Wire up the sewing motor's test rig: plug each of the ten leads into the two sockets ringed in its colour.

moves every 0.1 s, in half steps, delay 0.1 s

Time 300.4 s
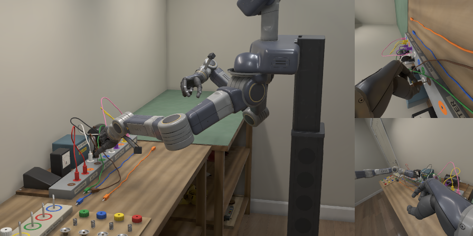C514 R514612806513556418405483473014t515526624i515567626m506544574r490541566l479539560e585638831 L423652735425564519475500403002t517468624i516446625m507455563r490457555l478459551e497607637

L502508498
L502510498
L502508500
Lt500488497
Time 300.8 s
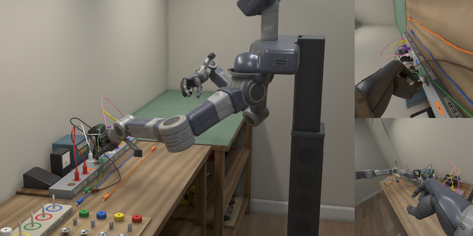C514 R514612806513556418405483473014t515526624i515567626m506544574r490541566l479539560e585638831 L423653734424563519475499403002t517468624i516446625m507455563r490457555l478459551e498608637

hold
hold
L502498498
hold
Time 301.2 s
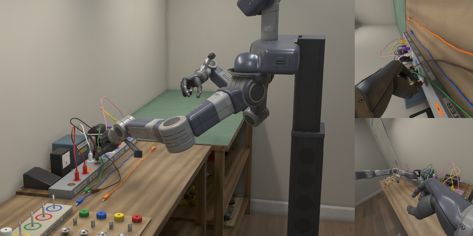C514 R514612806513556418405483473014t515526624i515567626m506544574r490541566l479539560e585638831 L423654735424563519475499403003t517468624i516446625m507455563r490457555l478459551e498608638

hold
L500502498494500486500t501485495i503515494
L498506498486500472500t501479492i504520490r500500501
L496508498484500466500t501478492i504521490
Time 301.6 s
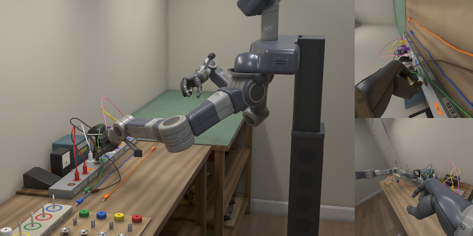C514 R514612806513556418405483473014t515526624i515567626m506544574r490541566l479539560e585638831 L423654734427566518475499403003t517468624i516446625m507455563r490457555l478459551e496607638

L494510498486498468500t502474489i505526486e468470536
L498512494490498480500t502470487i506530483
L500518488t504466483i508534479r500500499
L500522486t505462480i509538475
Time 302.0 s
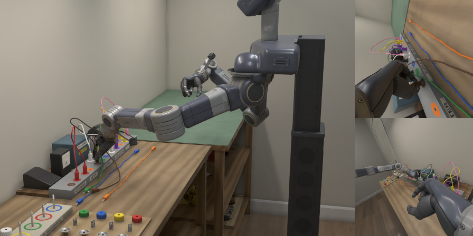C514 R514612806513556418405483473014t515526624i515567626m506544574r490541566l479539560e585638831 L423656734443581510475495403001t516467624i516446625m507455563r490457556l478459551e490601644

L498526484t506459477i510541471
L496526482t506458475i510543468
L498528480i511544467
Lt507462478i511547465
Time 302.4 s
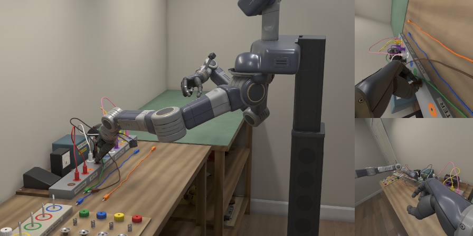C514 R515612806513556418405483473014t515526624i515567626m506544574r490541566l479539560e585638831 L423658733443581511475495403000t514463622i516443626m507455563r490457556l478459551e491603644

L498524488t508462477i511549466
L498522490
hold
hold
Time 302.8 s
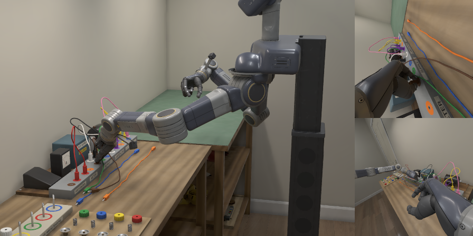C514 R515612806513556418405483473014t515526624i515567626m506544574r490541566l479539560e585638831 L423659732443581511475495403000t512459621i515438626m507455563r490457556l478459551e492604644

hold
R500498500 Lt509469482i511549471m500500501r500500501
R502498508502504500500 L500518494t506485494i506531487m500501505r500500503l500500503
R510498534506512502500 L500512498t503506502i501506497m500501509r500502508l501502507
R520498562508518502500 L502506502498500500500t503510503i500500499m500501506r500501506l500501505
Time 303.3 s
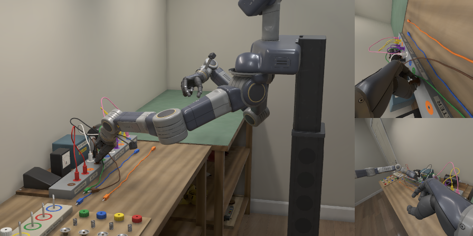C514 R515611807512557418405483474014t515526624i515567626m506544574r490541566l479539560e586638831 L423659732443581511475496403000t512459621i515438626m507456564r490457557l478459552e492604644

R528496590510522502500 L504498502t503514503i500494499r500501503l500501503
R534496606512524502500e534474520 L508484502t502513502i500493500m499500502r500500502l500500502
R538496614512526502500e534468522 L518468500502500502500t500506501r500500502
R538496612512524500500e528468522 L526456496m500500502
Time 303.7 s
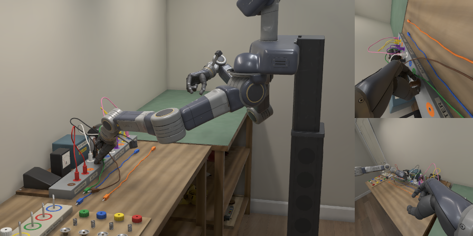C514 R519611826498563422402483489014t515526624i515567626m506544574r490541566l479539560e592635834 L423658733443582510475495403012t515473625i516435625m507456571r490459563l478460557e491603644

R532498594512522500500e520472518 L528446496500496498500t499498500i499500500m500500502r500500502l500500501e498454482
R524498572510520500500e516480512 L530442502498490492500m500500502
R514498542506514500500e510488506 L528448514498478484500r500501501
R506500516504506500500 L524458526498468474500l501501501
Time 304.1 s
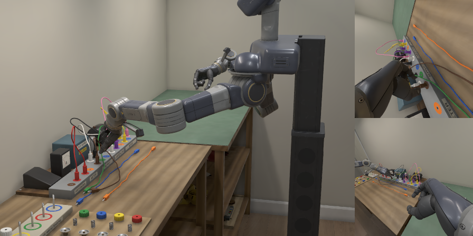C514 R526611847484568429402483505014t515526624i515567626m506544574r490541566l479539560e597629837 L429647733444583508479496402014t515474625i515433625m506457574r490459565l478460559e491593640

R502500504502502500500 L524468540498460468500
L528474552500456466500
L534480560504456466500
L538486566508456466500e478468564
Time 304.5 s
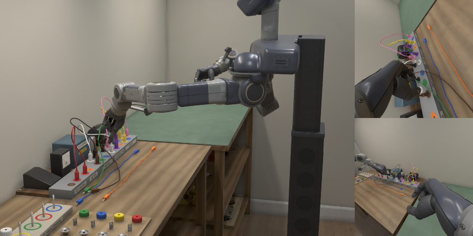C514 R526611850482570430402482507014t515526624i515567626m506544574r490541566l479539560e598629838 L436640741464593494506496400014t515473625i515433625m506457574r490460566l479461560e486580649

L542492570510456468500
L544494574512456468500
L546500576516456468500
L548504578518456470500e490500556
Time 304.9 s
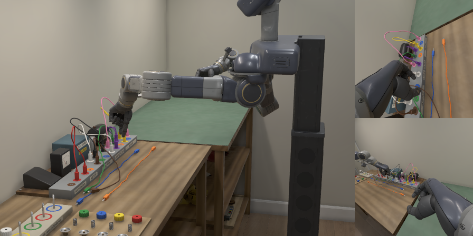C514 R526611850482570430402482507014t515526624i515567626m506544574r490541566l479539560e598629838 L445638757491599493538497407014t515473625i515433625m506457574r490460566l479461560e482575662

L548510578520456472500e492502556
L550514578522456474500e494508554
L550520572524456476500e496516546
L548524568526456478500e498520542
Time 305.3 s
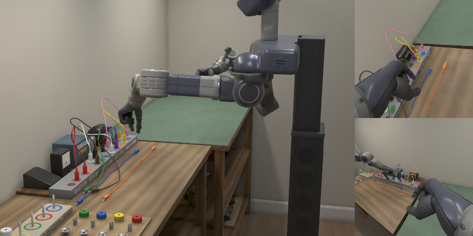C514 R526611850482570430402482507014t515526624i515567626m506544574r490541566l479539560e598629838 L456641776513599508566498424014t515473625i515433625m506457574r490460566l479461560e480576674

L544528562528456478500
L540532556530456482500
L536538548532456484500
L532544538532458486500
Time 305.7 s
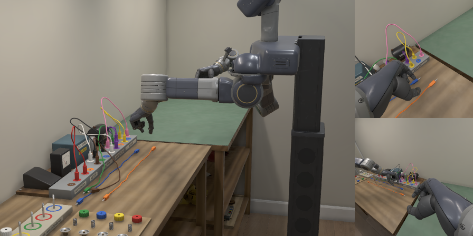C514 R526611850482570430402483507014t515526624i515567626m506544574r490541566l479539560e598629838 L465646790521593530584499446014t515473625i515433625m506457574r490460566l479461560e479583683

L524548526530464490500
L516550516524470494500
L508544508514480498500e518562510
L502536502506492500500e512532508
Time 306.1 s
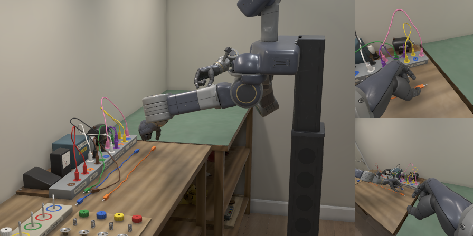C514 R526611850482570430402482507014t515526624i515567626m506544574r490541566l479539560e598629838 L471657799515581557597500475014t515473625i515433625m506457574r490460566l479461560e482602686

L502522498502498500500e506516504
L502510498e502508502
L500500498e500500502
hold
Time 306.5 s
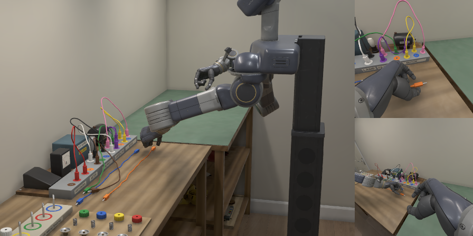C514 R526611850482570430402482507014t515526624i515567626m506544574r490541566l479539560e598629838 L472663800513579560598500478014t515473625i515433625m506457574r490460566l479461560e484606687

hold
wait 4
R500498494 L500498496
hold
hold
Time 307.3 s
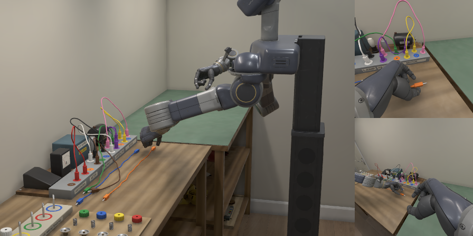C514 R526611850482570430402482507014t515526624i515567626m506544574r490541566l479539560e597629838 L471663800513579560598500478014t515473625i515433625m506457574r490460566l479461560e484606687

R502498496
hold
hold
L500500500502500500500
L500504502504502500500t500499500i500499500
